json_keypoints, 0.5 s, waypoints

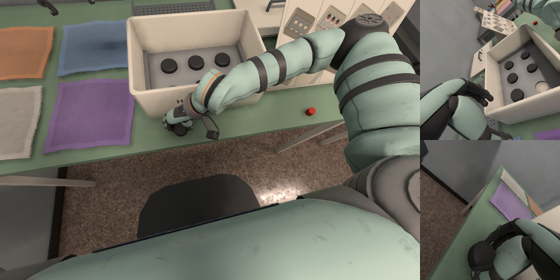R 372 14 801, 0 0 -100, 25 97 0, 38, tips 13 14 104, 18 65 105, 3 63 105. L 575 166 1033, 0 0 -100, -42 91 0, 58, tips 13 -4 105, 18 -74 106, 3 -75 105. Base. Camera 180 -15 1237, 29 -12 -95, -22 -97 6
{"right": {"points": [372.0, 14.6, 921.1, 365.1, -13.4, 801.1, 379.7, 42.3, 801.1], "thumb": [13.0, 13.8, 104.4], "index": [18.3, 64.5, 105.5], "middle": [3.3, 63.5, 105.3]}, "left": {"points": [575.8, 166.1, 1152.6, 559.1, 201.2, 1032.6, 591.8, 130.7, 1032.6], "thumb": [12.7, -4.1, 104.6], "index": [18.0, -74.0, 105.5], "middle": [3.3, -74.7, 105.1]}, "base": [0.0, 0.0, 0.000]}

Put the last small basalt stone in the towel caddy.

{"right": {"points": [372.7, 14.4, 971.1, 366.9, -6.2, 851.1, 377.8, 35.0, 851.1], "thumb": [13.9, 27.5, 102.3], "index": [17.8, 55.3, 104.2], "middle": [3.5, 58.3, 104.2]}, "left": {"points": [575.8, 166.1, 1152.8, 558.8, 201.2, 1032.8, 592.2, 131.0, 1032.7], "thumb": [12.8, -4.1, 104.6], "index": [18.0, -73.7, 105.5], "middle": [3.4, -75.2, 105.9]}}
